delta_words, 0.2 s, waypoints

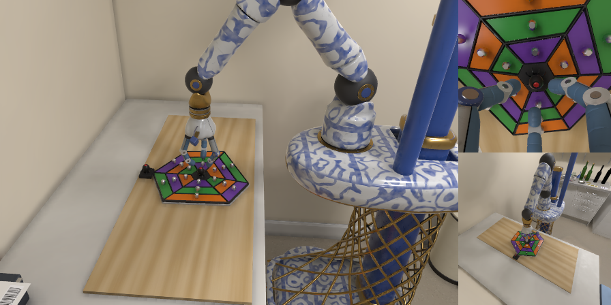R -73 600 957, 1 100 2, -80 0 60, 40, tips 0 -28 146, 24 14 146, -24 14 146. Base. Camera 675, 1 51 86, 100 -2 0

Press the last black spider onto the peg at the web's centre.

R right 7 up 44 away 21 tipaway 0 open 3t500499500i501501500m498501500 B500500500
